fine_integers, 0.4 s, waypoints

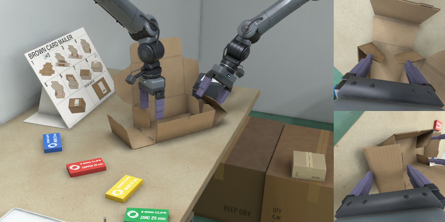R 360 -123 882, 1 60 -80, 1 80 60, 94. L 359 125 892, 0 -1 -100, 100 -1 0, 90. Base. Camera -870 853 1517, 77 -50 -40, -54 -84 1
35957,-12286,88185,227,29754,9887,9400,35859,12485,89197,22318,22058,-83,8983,0,0,0

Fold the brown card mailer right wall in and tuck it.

35951,-11458,89614,201,28635,12749,7000,35729,12614,88880,22307,22092,-64,8976,18,2,1
